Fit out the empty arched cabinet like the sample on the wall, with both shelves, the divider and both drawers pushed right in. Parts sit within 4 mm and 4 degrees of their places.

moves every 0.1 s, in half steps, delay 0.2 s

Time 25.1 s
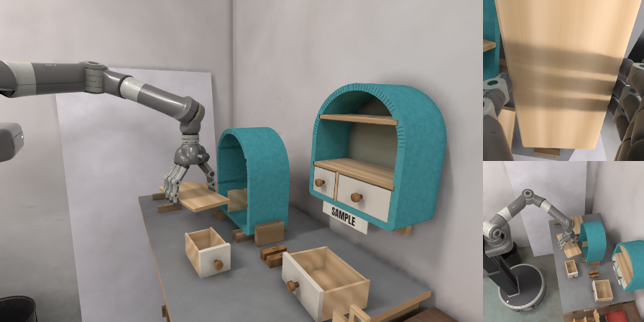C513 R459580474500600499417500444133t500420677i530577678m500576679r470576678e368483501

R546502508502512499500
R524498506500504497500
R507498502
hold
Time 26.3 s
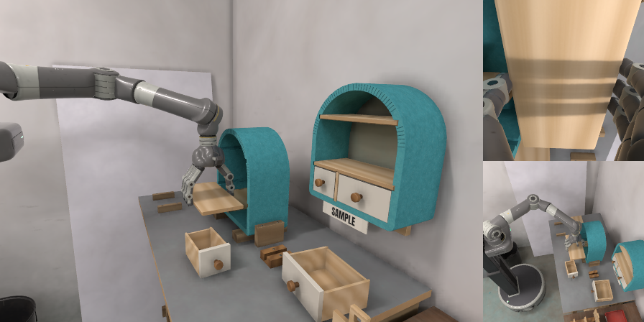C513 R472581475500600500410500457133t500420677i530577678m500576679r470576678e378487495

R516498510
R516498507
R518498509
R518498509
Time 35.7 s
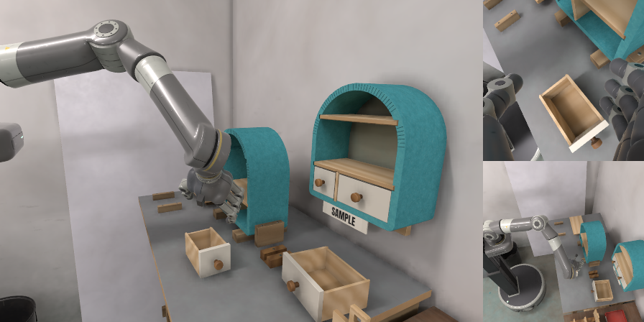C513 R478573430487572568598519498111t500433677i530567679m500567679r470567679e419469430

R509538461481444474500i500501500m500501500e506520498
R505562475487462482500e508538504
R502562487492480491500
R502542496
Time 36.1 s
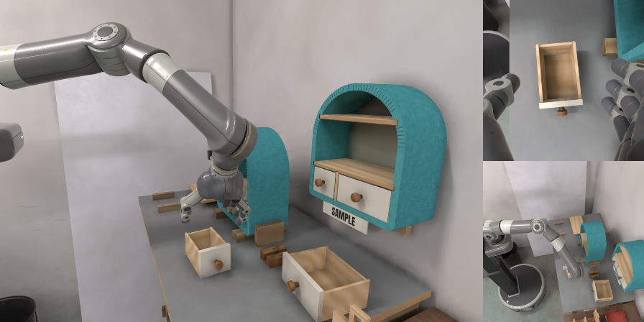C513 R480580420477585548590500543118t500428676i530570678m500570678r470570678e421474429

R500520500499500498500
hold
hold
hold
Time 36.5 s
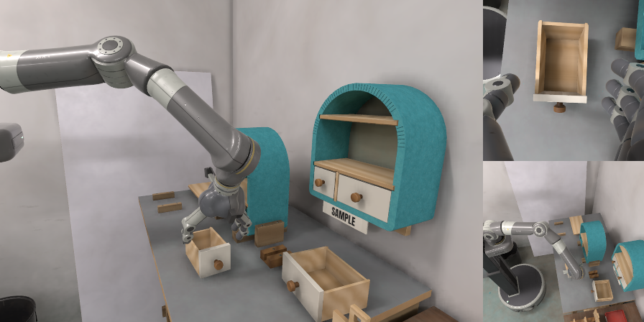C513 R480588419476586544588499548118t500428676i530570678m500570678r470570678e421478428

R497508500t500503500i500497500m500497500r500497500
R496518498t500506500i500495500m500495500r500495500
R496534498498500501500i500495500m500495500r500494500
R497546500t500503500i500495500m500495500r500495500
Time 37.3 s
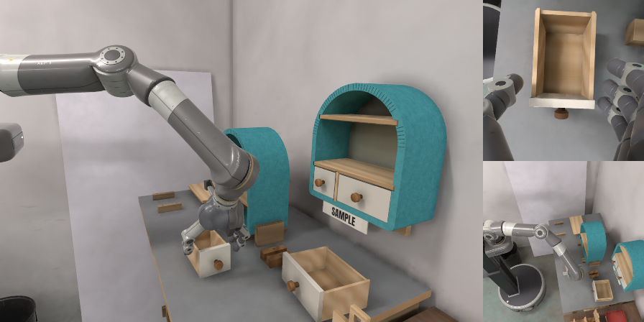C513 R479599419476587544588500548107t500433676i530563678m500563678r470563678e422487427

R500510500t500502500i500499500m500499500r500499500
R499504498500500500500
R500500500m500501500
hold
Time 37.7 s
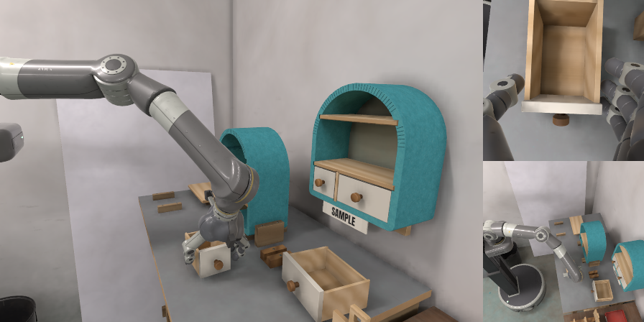C513 R479604419476587544588500548103t500435676i530562678m500562678r470561678e423489426

hold
hold
Rt500506500i500495500m500495500r500494500
hold
Ri500495500m500495500
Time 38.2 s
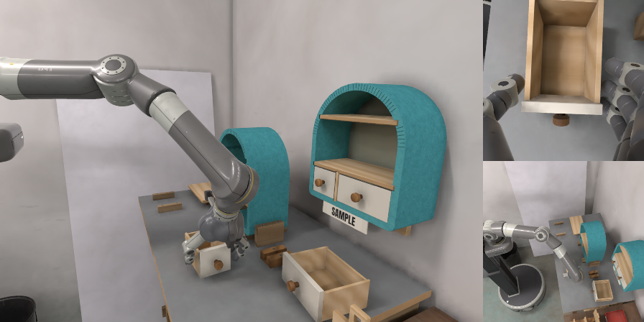C513 R479604419476587544588500548102t500436676i530561678m500561678r470561678e423489426

Ri500495500m500495500r500494500
Rt500502500i500495500m500495500r500495500
Rt500502500i500495500m500495500r500495500
Rt500503500i500495500m500495500r500499500
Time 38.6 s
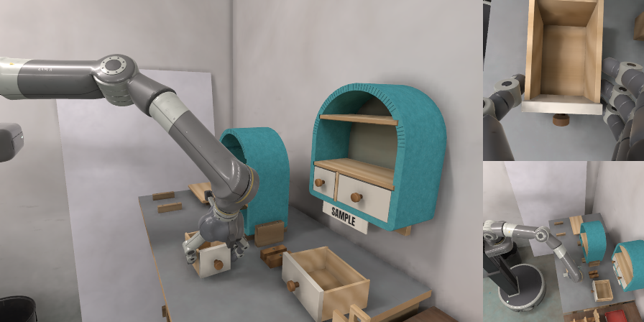C513 R479604419476587544588500548091t500440676i530554678m500555678r470553678e423489426

Rt500504500i500495500m500495500
Rt500504500i500495500m500495500
Rt500504500i500498500m500498500r500498500
Rt500515499i500493500m500493500r500492500
Rt500525497i500488499m500488499r500487499
R500494500t500528497i500485499m500485499r500486499
R500482500t500529496i500483498m500484498r500484498
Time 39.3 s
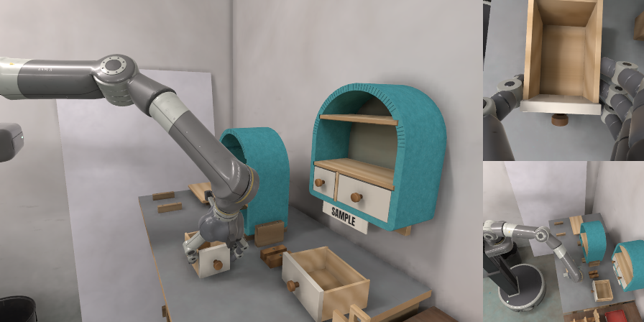C513 R479604419476587544588500548083t500444676i530550678m500550678r470551678e423489426

R500464500m500483498e496478514
R498446501
R490438513500510500500
R476442533500526500500
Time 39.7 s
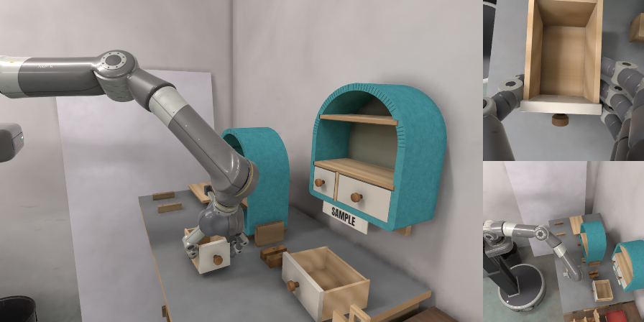C513 R479597419476587544588500548082t500445676i530550678m500550678r470550678e422484428

R463460558501542502500
R453482574501552502500e462438585
R448496578501556502500e454450594
R447500579501558502500e448456594
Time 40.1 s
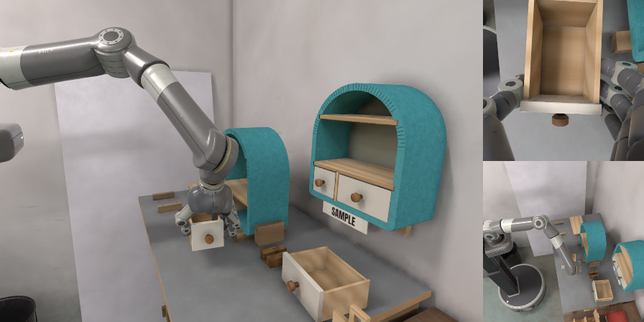C513 R472588430490587549598499520082t500445676i530550678m500550678r470550678e416468442

R447500579500558503500
R447498579500558503500
R446498582500558500500
R448500584500558500500e408476599
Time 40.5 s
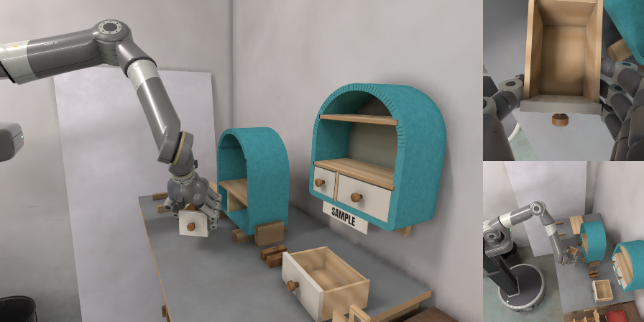C513 R461588448512587549597501475082t500445676i530550678m500550678r470550678e403459463

R446500582500558500500
R449498582500558500500
R456500584500556500500
R469502587500552500500
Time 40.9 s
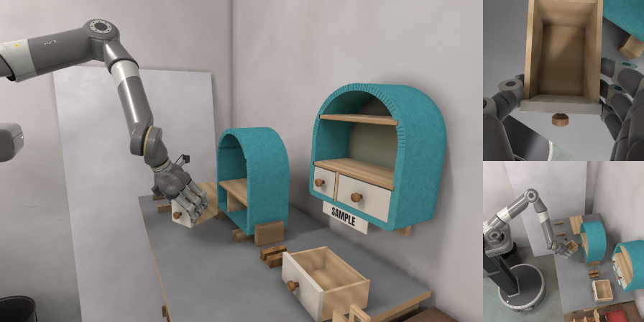C513 R451588466532587538576501435082t500445676i530550678m500550678r470550678e381454484

R486506585500544500500
R507508576500534500500
R518506561500522497500
R516504541500512497500
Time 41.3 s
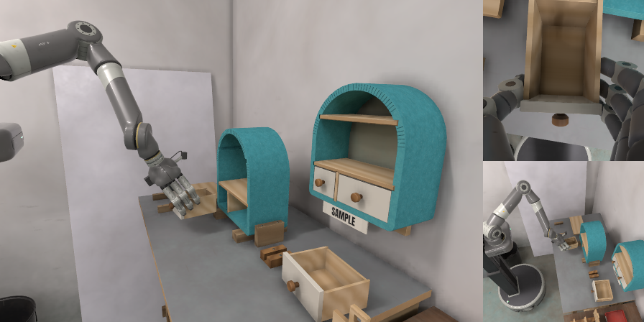C513 R447589483543587525549501413082t500445676i530550678m500550678r470550678e363453494

R508502525500506500500
hold
R501498502502500499500
hold
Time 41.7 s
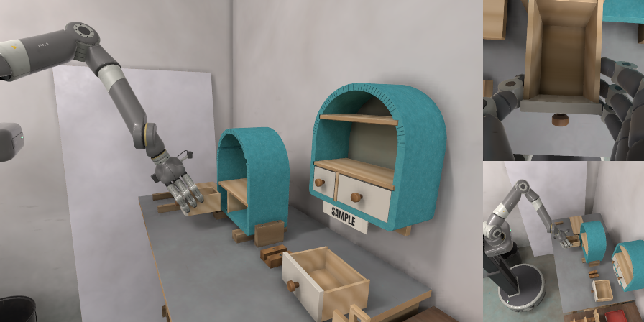C513 R449590489544587522544501410082t500445676i530550678m500550678r470550678e361453495

R500500500
R506500500499500498500
R513500502
R518500506500500497500
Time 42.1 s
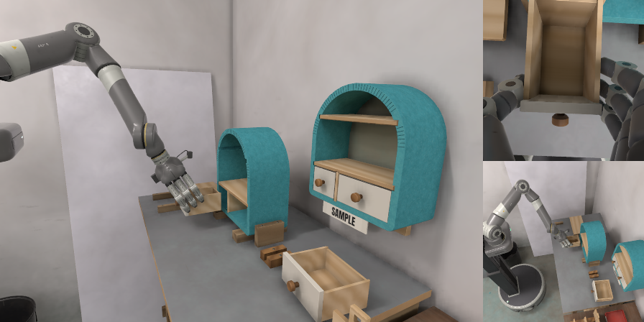C513 R450590489545586522544500410082t500445676i530550678m500550678r470550678e361454495

R522500507
R523498509500500497500e516500494
R523498512e515496493
R526498512e519502492
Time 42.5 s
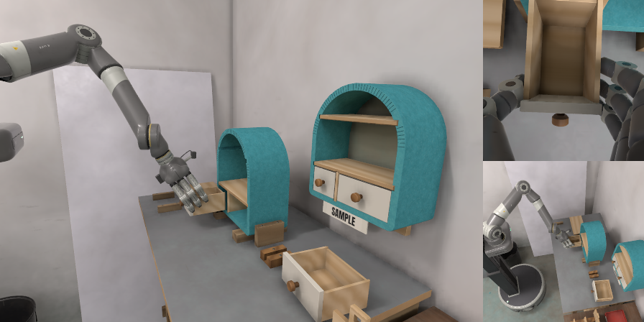C513 R455591491546586522544500410082t500445676i530550678m500550678r470550678e363455495

R531500515e522502489
R535500517e527504488
R540500519e527504488
R537502519502500496500e519514497
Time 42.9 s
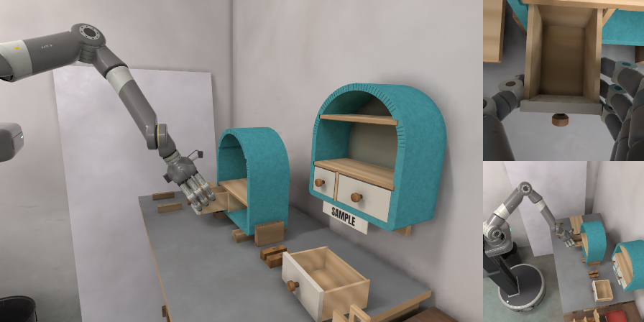C513 R461591494547586522544499410082t500445676i530550678m500550678r470550678e368455493

R529506515504500492500e500530513
R522508510507500489500e484544527
R514506507507500486500
R507502505505500488500
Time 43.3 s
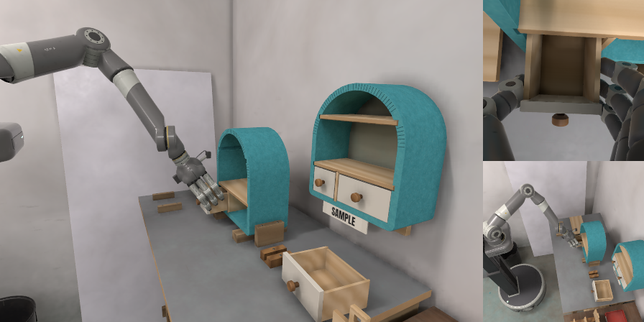C513 R468592497550583524544500410082t500445676i530550678m500550678r470550678e370461494

R503500500
hold
hold
hold
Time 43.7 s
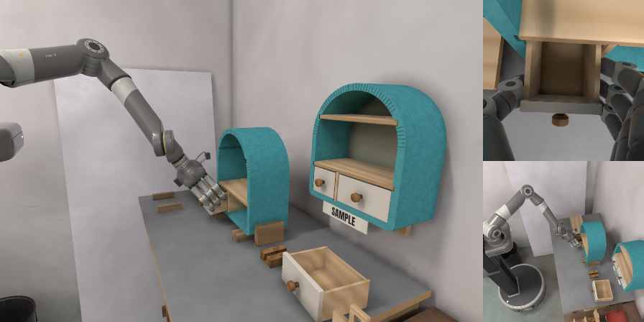C513 R470593498555580526544499410082t500445676i530550678m500550678r470550678e367465497

Rt500515499i500492499m500492499r500492499
Rt500501500i500499500m500499500r500499500
Rt500498500i500501500m500501500r500501500
Rt500498500i500503500m500503500r500503500
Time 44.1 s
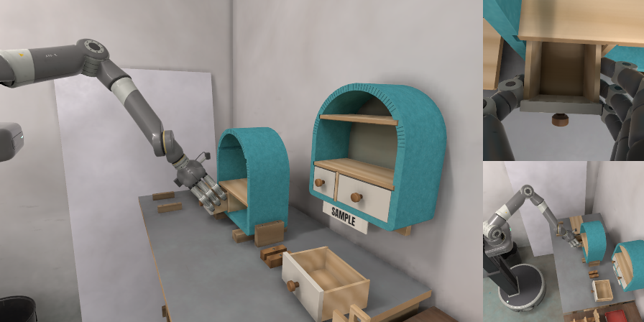C513 R470593498555580526544499410083t500444676i530551678m500550678r470551678e366466498

Rt500497500i500504500m500504500r500504500
Rt500493500i500509500m500510500r500509500
R500500500t500489500i500512500m500512500r500512500
Rt500493500
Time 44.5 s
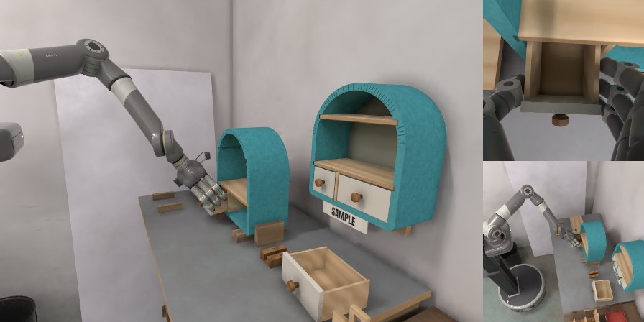C513 R470592498555580526543499410092t500440676i530555678m500555678r470555678e366466498

Rr500505500
hold
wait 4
R493500498499502498500
R485498494497502497500
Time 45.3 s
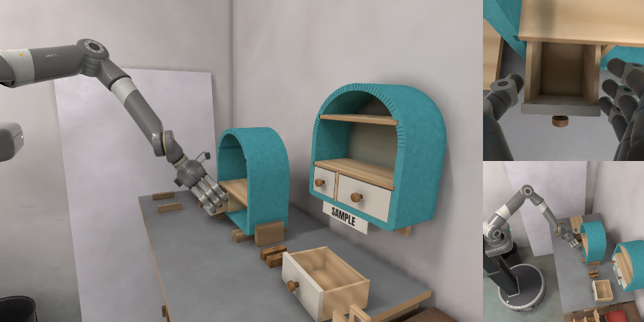C513 R470593498555580526544499410108t500433676i530564678m500564678r470564678e366466498

R467494489493504495500
R449488480488506492500
R437486475485508489500
R433488473484510487500
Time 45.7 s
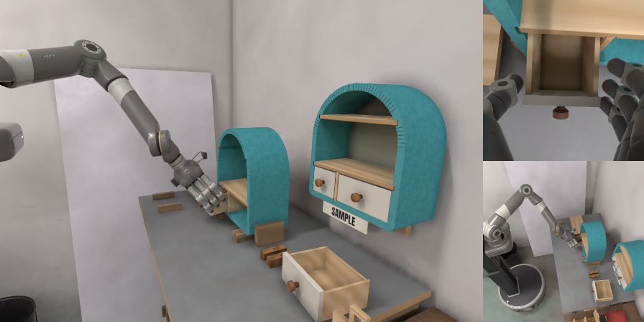C513 R464592496557579522541495409108t500433676i530565678m500564678r470564678e356466502

R445492463480512483500e372562535
R469498451474514475500
R492502444470514468500
R511506441469512466500
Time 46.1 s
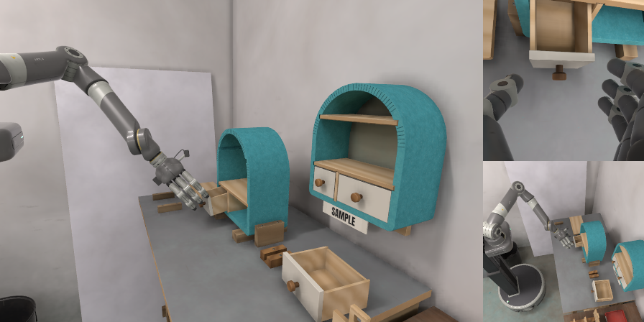C513 R452589487569572504531475408108t500433676i530565678m500564678r470565678e331478509

R526504457474510472500
R537498487486506483500
R543492511494502492500e516522500
R544486518e530504501
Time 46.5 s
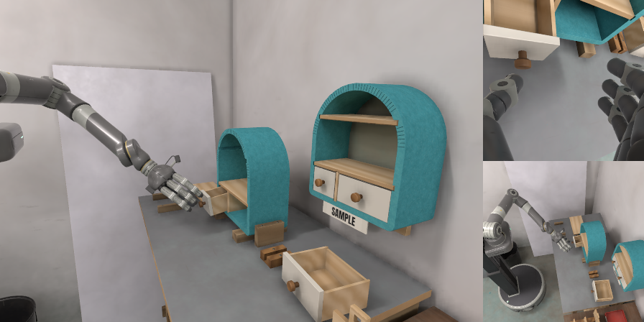C513 R455589478580558488519455413108t500433676i530565678m500565678r470565678e319499510

R544486518e538494502
R544490521e538492502
R544496521e540496500
R537498519e531498500
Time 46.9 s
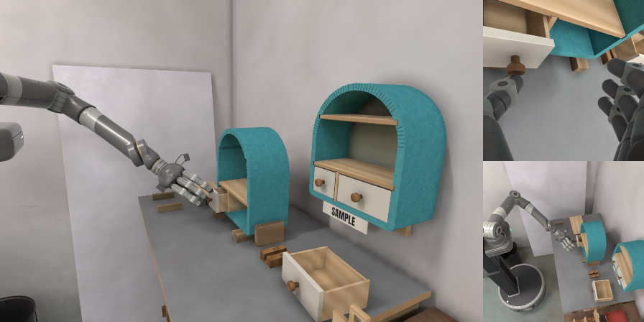C513 R466587482581557486518453414108t500433676i530565678m500565678r470565678e326498510

R527498514e523502499
R518498509e517504499
R511500504e507506499
Rt500501500e500504500
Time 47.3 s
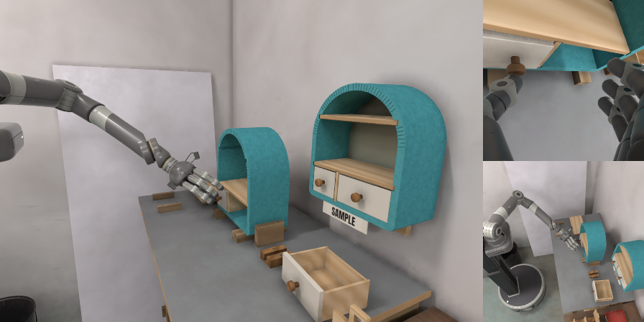C513 R472586485581557486518453414109t500432676i530565678m500565678r470565678e332497510

R503498500t500502500
R503498500
hold
R497498497t500495500i500507500m500507500r500507500
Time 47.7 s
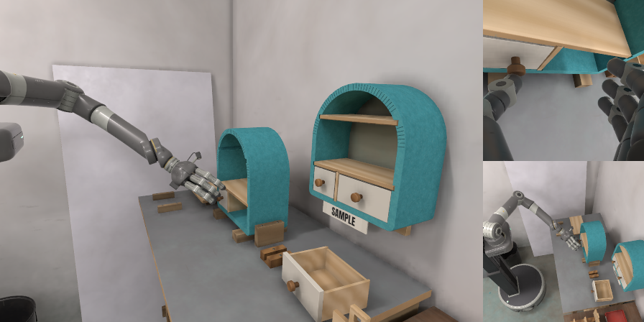C513 R473587486581557487519453414109t500432675i530565678m500565678r470565678e332498510

R488498492t500484500i500514500m500514500r500514500
R469496482t500473498i500517501m500517501r500517501
R444492471t500475497i500525496m500526496r500526496
R443480454508506506500t500475491i500526491m500527491r500527491e459478501
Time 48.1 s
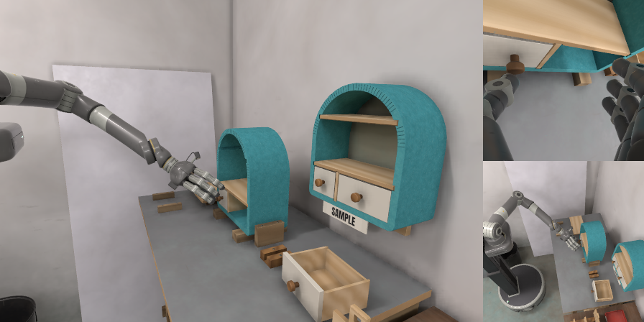C513 R468586483581557486518453413144t500413675i530581679m500581679r470581678e328499510

R467464431518518519500i500520491m500520491r500520491
R498458415525528529500e588360496
R522460418527530532500t500496497e618362478
R532462426527528532500t500497499e635366459
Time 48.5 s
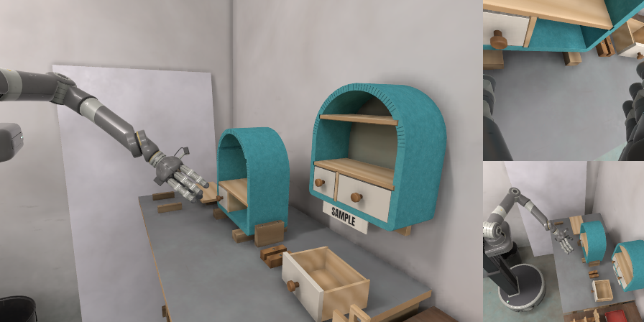C513 R462580471573567485512466407152t500396668i530603670m500604670r470604670e331484510

R541462421525528529500t500498499e638370440
R553466405516528525500e638406430
R563476392507526520500e616454441
R563488392498520513500e594504459
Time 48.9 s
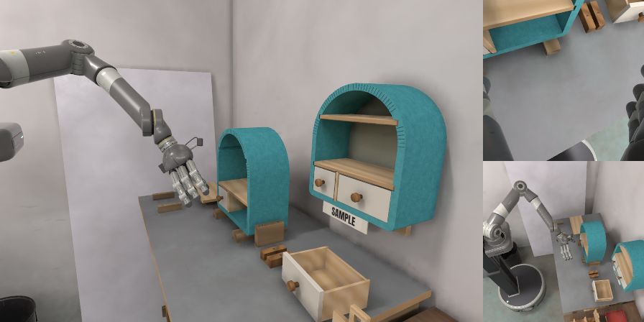C513 R470572453554583484497483401152t500393667i530604669m500605669r470605669e359460499

R564498396487514506500e573540478
R566506399477508501500e559566489
R566514399472504495500
R566518399471500491500
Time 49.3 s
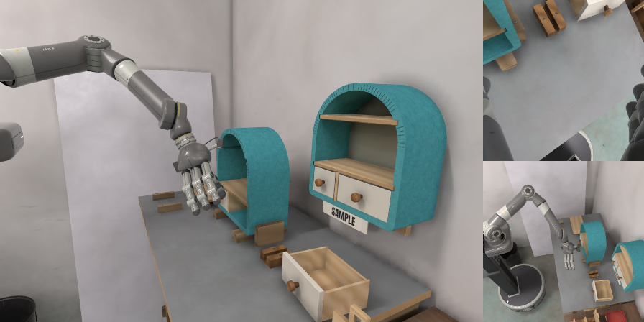C513 R484572429547584472487475404152t500393666i530604669m500605669r470605669e376467492

R561518409476496487500
R551516428486492486500e547524468
R543512440491490487500e546502461
R537510442495490488500e538522470
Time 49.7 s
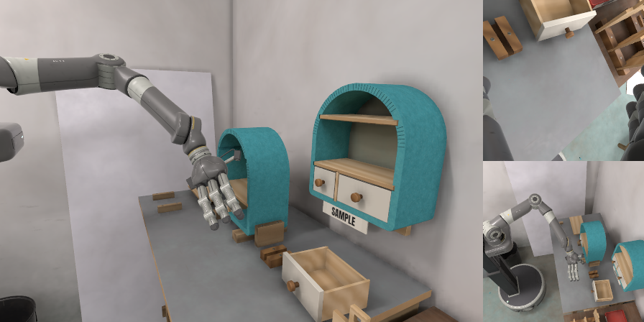C513 R497576409553575459487460409152t500393666i530604669m500605669r470605669e388478487

R531510450504486489500e524560488
R530508461510480487500e515580493
R530504467513478484500
R528502465514478486500
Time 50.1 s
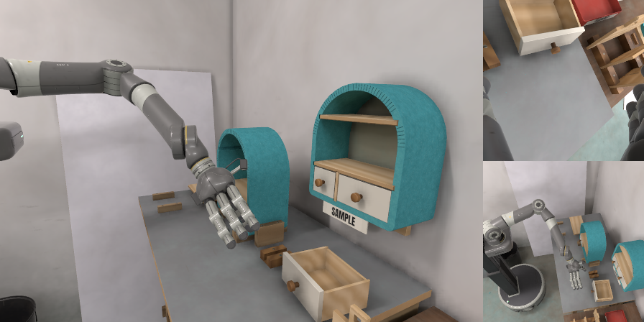C513 R505578398562571466493463408152t500393666i530604669m500605669r470605669e395487481

R528500465517476486500e536540459
R528506465525470484500e560508425
R530506467533464480500e574496398
R532506467536462480500e570514385
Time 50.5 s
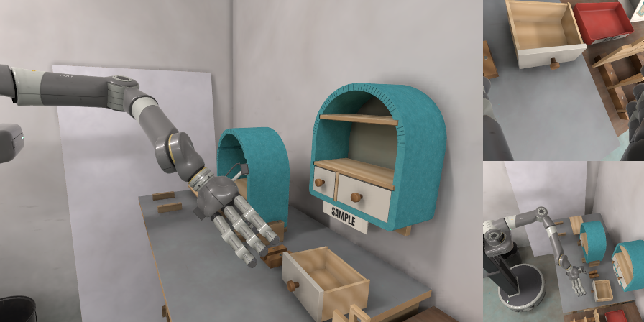C513 R512579390575566493510479403152t500393666i530605669m500605669r470605669e404496471

R539516472536464480500e563540373
R543528479533466483500
R535530492521478488500
R523522502
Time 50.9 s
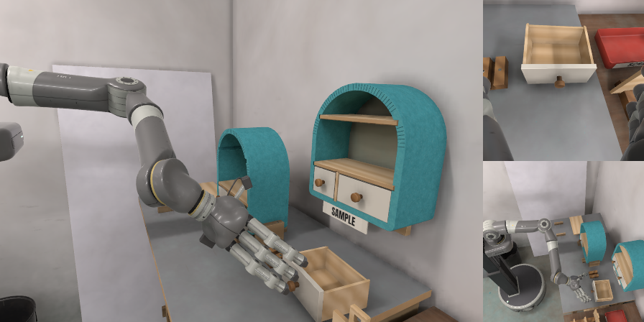C513 R519583385579556524530498405152t500393666i530605669m500605669r470605669e418502445

R509510508
hold
R502500499502500499500
hold
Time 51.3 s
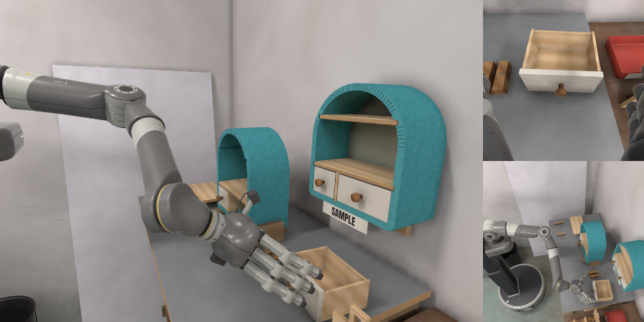C513 R522586386580553529534500406152t500393666i530605669m500605669r470605669e419505440

hold
R500498503
hold
R500498500
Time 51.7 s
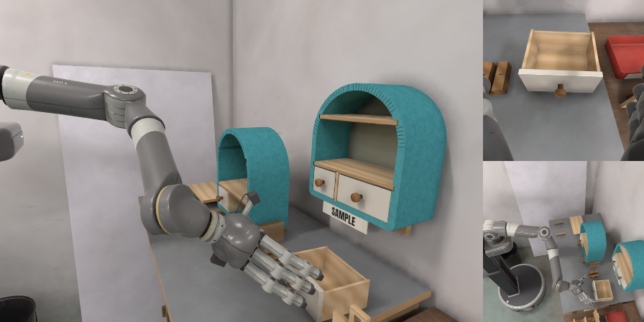C513 R522586386580553529534501406152t500393666i530605669m500605669r470605669e419505439

hold
hold
hold
R507506505498498501500t500503502i500496503m500495503r500496503
R513516510t500504503i500495504m500494504r500495504
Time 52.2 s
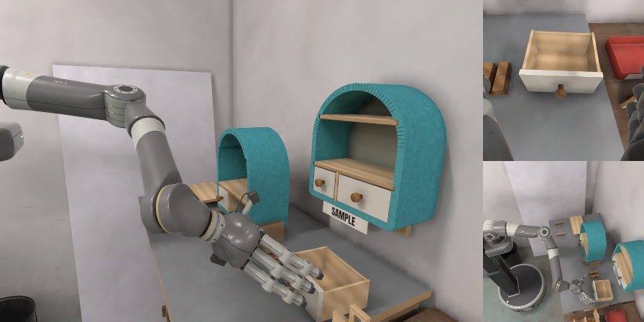C513 R523586386580553529534501406152t500393666i530605669m500605669r470605669e419505439

R522530513499498498500i500495504r500495504
R527542514t500504503i500495503m500496503r500495503
R532546513t500504503
R532546513t500502501i500497501m500499500r500496501e501532476
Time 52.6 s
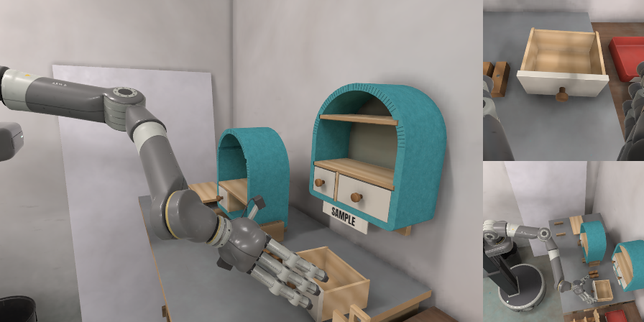C513 R527592388579553530536500407152t500396669i530599673m500599673r470600673e419509436

R532548513t500507504i500495502m500496502r500495502e498534476
R530546511t500502501i500500501m500499500r500501500e498532473
R523536509i500501500r500502500
R515524506i500502499
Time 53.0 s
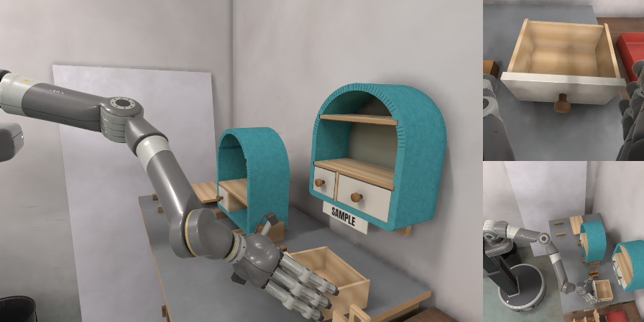C513 R534602391579553531536500407152t500401672i530595675m500596675r470595675e419516430

R507512505m500501500
hold
hold
hold
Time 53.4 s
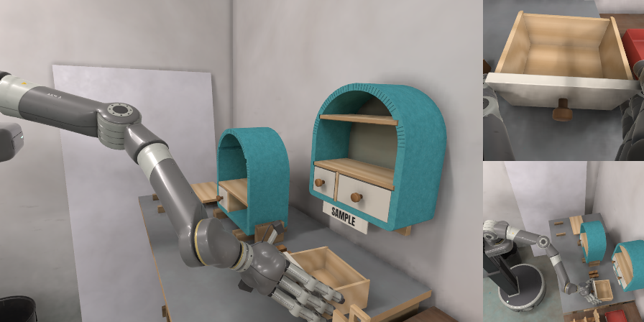C513 R536606392580553530535500407152t500400672i530598674m500598674r470598674e419518427

hold
R500500500
R500500497
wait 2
R500500500
hold
Rt500499500i500495503m500495503r500493504
hold
Ri500499501m500495503r500493503
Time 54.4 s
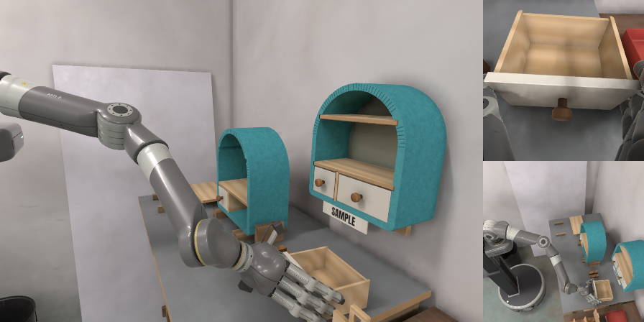C513 R537606392580553530535500406152t500400672i530597674m500597674r470598674e419518427

Ri500501499m500499500r500492501
Rt500501500m500500499
Rr500495499
Rt500513506i500494503m500494503r500497502
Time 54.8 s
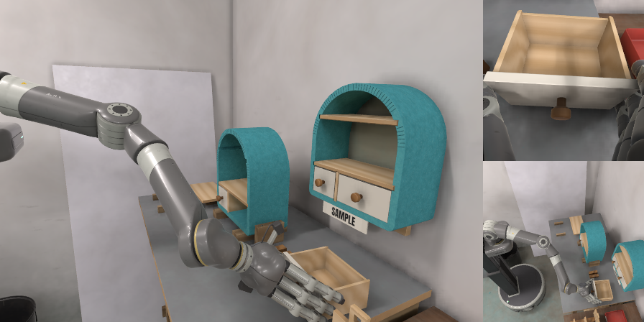C513 R536606391580553530535500406152t500398671i530596675m500594676r470588678e419518427

Rt500523510i500488505m500488505r500492504
Rt500531511i500483506m500484506r500486505
Rt500526509m500486505r500484505
R500494500t500527509i500486506m500484506r500481504
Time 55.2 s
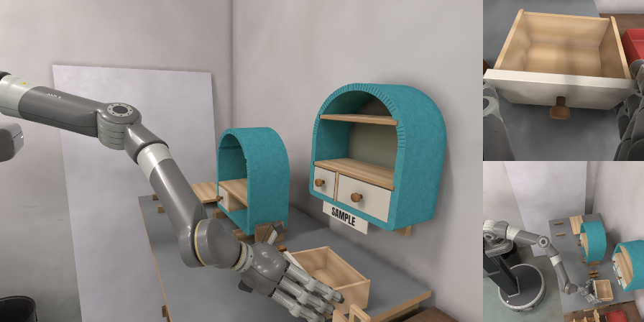C513 R536606392580552530535500407152t500405674i530592677m500590677r470586679e419518427

R497482497i500487505m500484506
R492460496502500496500
R482440497502500493500m500485505e502470533
R461434497503500495500e498468547
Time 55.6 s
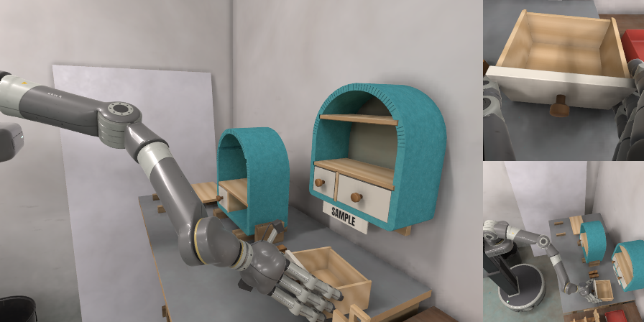C513 R536603391580552530535500406152t500405674i530590678m500589678r470585679e419515429

R429446497502498496500e493472556
R402464496502496496500e487482559
R384484499e481500558
R378494504502496499500e478508555
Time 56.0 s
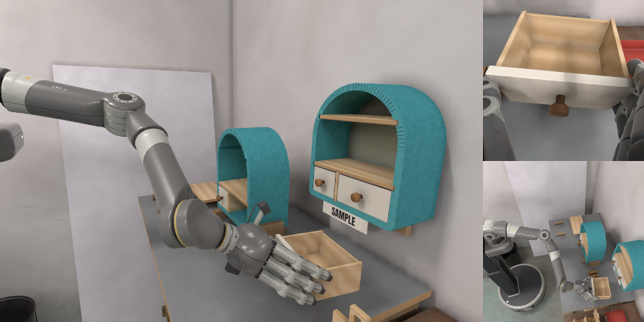C513 R524591391581549531536499407152t500405674i530589678m500589678r470584679e418509442

R376498511502494499500e476516552
R377498525e470520557
R384500543503494500500e462520566
R394500564e456514572
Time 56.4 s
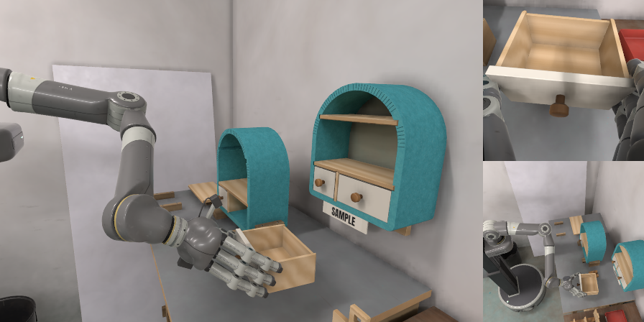C513 R497589392581549532537499407152t500405674i530589678m500589678r470584679e412511455

R405502580502494499500e449502580
R418502595e445488581
R432502605502494499500t500527509i500489504r500481504e442474580
R440502611e438464576
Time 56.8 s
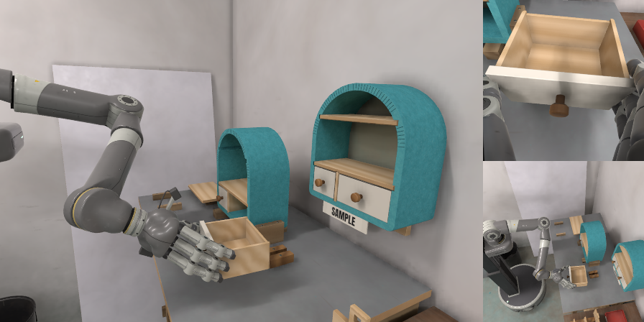C513 R475590407580549534540499408152t500405674i530589678m500589678r470584679e401510473

R444502616e435454571
R451502612501496502500e437450561
R464504606
R486506595500496500500
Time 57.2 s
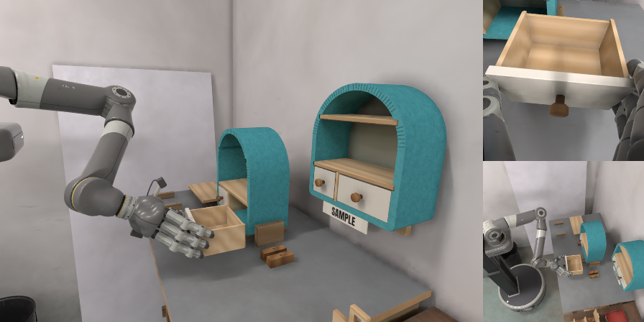C513 R462590432580548536541499409152t500404674i530589678m500588678r470584679e387500488

R506508581502496499500
R515508564
R512506545
R506502526
